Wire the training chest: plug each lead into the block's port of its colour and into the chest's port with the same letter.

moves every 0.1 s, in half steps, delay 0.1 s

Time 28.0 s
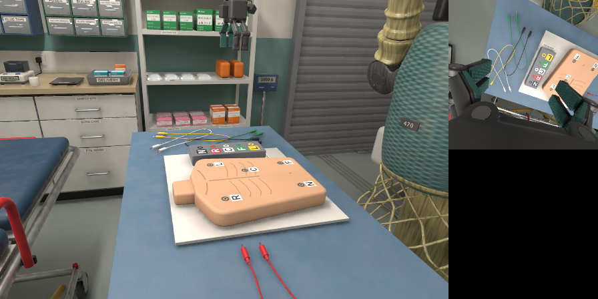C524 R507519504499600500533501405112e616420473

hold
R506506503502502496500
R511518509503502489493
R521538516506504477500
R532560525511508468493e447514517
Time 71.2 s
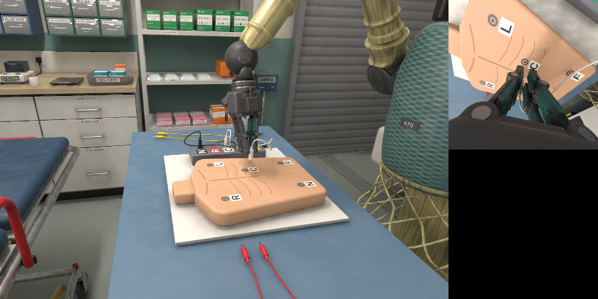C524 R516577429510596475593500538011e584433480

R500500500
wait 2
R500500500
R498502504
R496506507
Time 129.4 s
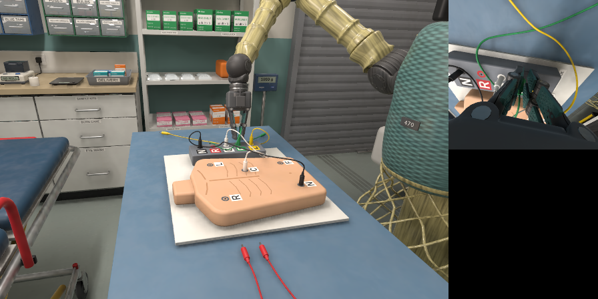C524 R514589486502596472600500509011e568463582

R501496499
hold
hold
hold
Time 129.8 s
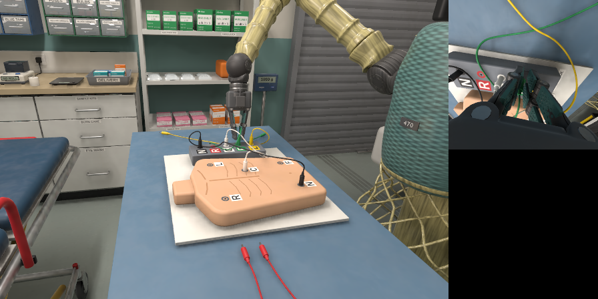C524 R514589485502596474600500509011e568461580

R500496500500500500517
hold
hold
hold
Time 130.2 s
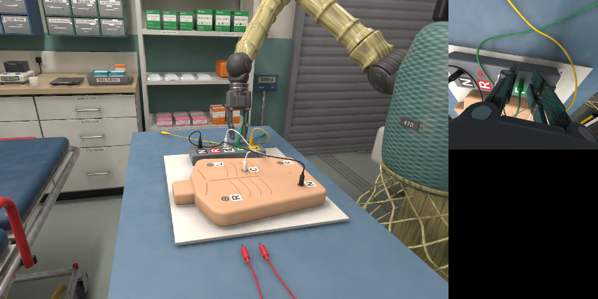C524 R514588486502596474600500509028e568461580

R501496501
R501486504
R498470510
R493450518503498500500
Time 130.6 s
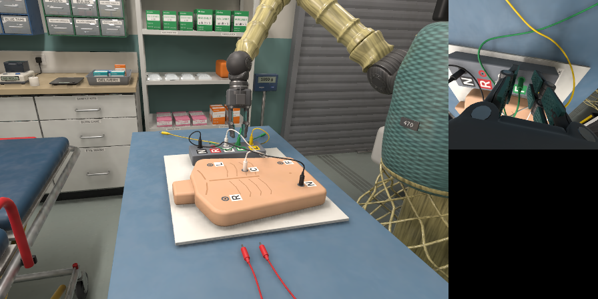C524 R513585487502596474600500509028e570460582

R482434528508494500500
R470422535516490502500
R452418540523484503500
R438420543531478506500
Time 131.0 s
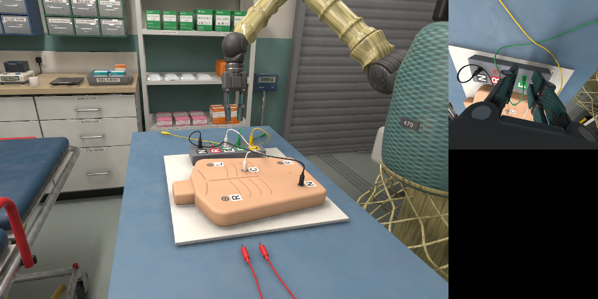C524 R507569495502599484599500516028e576455583

R425430547537474509505
R420444549541468511500
R417466549541464514514
R413486551539460518500
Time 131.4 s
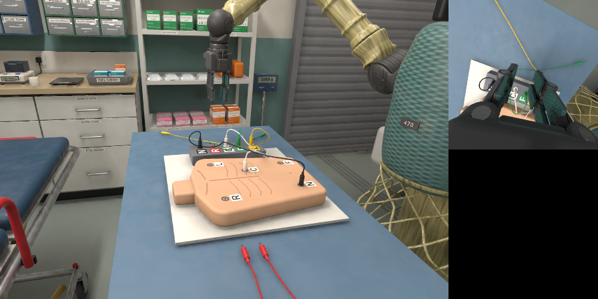C524 R490557505495599511592500538042e574448571

R413502551539458521511
R413510553538454525500
R413512551535454528511
R414514549533454532500
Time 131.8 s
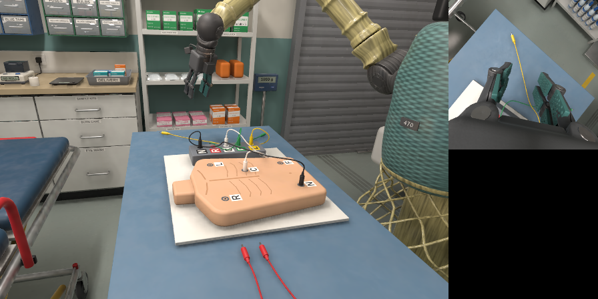C524 R471558517472591531575500566064e571446562

R411516549530454535511
R411514549528454535500
R418512545522456534508e490512507
R430512540518460533500e490520521
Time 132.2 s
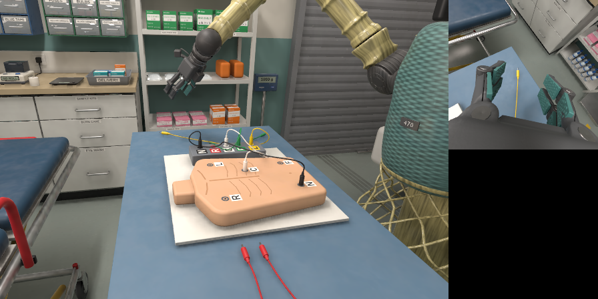C524 R452561527441574533549500587083e569447560

R447510529512470527503
R466506516508480517500
R483502508504488510500
R494500503
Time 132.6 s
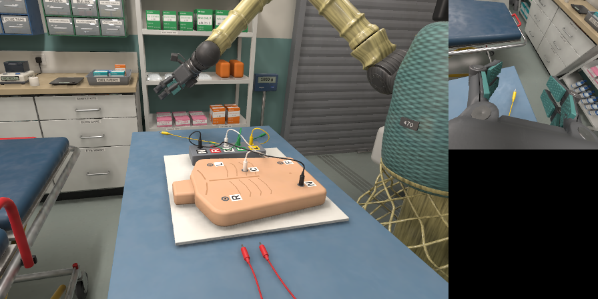C524 R444562532427563527535500594086e567451564

R499500499500498503500
hold
hold
hold
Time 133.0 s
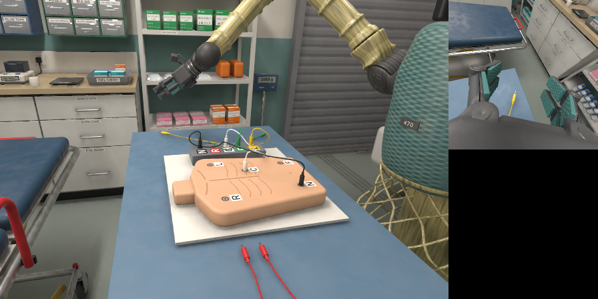C524 R443563532426562526534500594086e567452565

R504510499501500504495
R510524496504500510482
R516546493508498517500
R520564492511498523480
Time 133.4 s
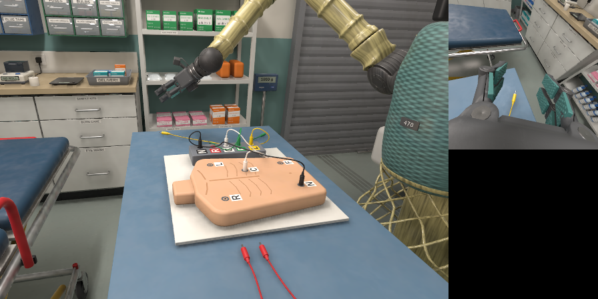C524 R445568531422556528533500594068e564456567

R524580488511498529500e449568507
R526590486509498533486e439580497
R517588489509498530500
R507578496508498523500
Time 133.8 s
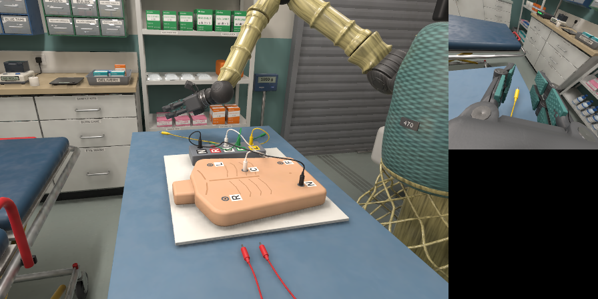C524 R450586529412536530532500595042e552471567

R499562501504500513500
R491546505503500506500
R491528505
R494514503500500500497
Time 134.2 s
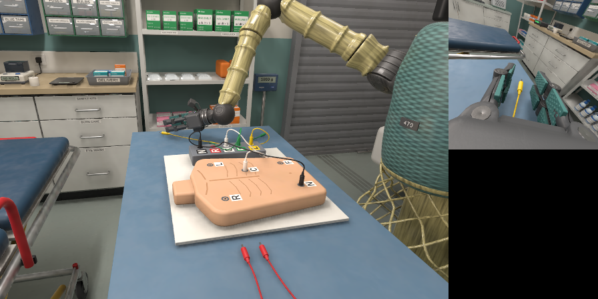C524 R448597530409529531532499595042e546481565

R497506500500500500497e496502496
Re497498494
hold
hold
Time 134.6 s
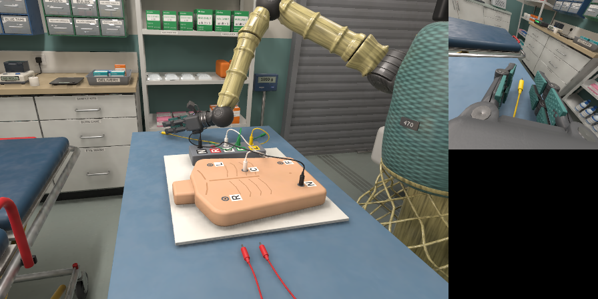C524 R448598530409529531532499595039e545482564

hold
R499500501499500501487
R496504501
R494508503
R494508503
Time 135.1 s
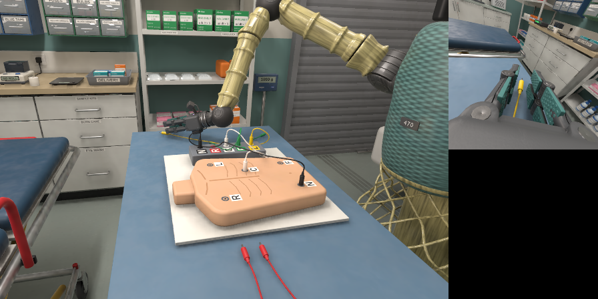C524 R447598531409529531532500595026e545483564

R494508503
R494506503
R494506503
R494506503
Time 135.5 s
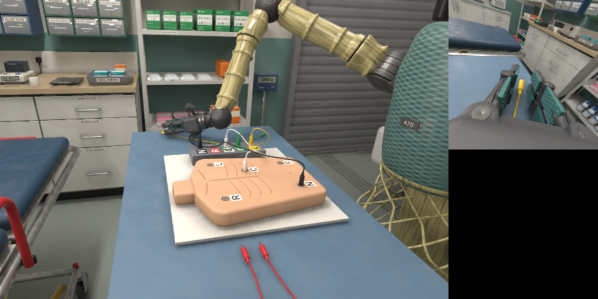C524 R446600531409529531532500595026e544485564

R496504501
R496502501
R496504501
R494506503
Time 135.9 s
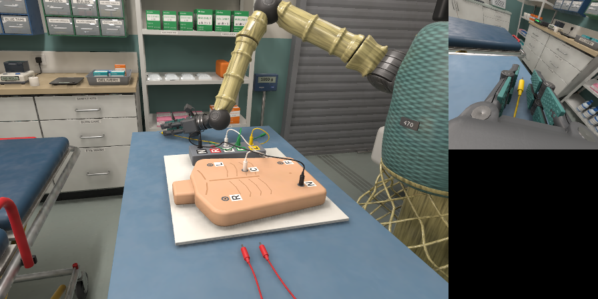C524 R444601532409529531532500595026e543486564

R494506503
R501500499
hold
hold
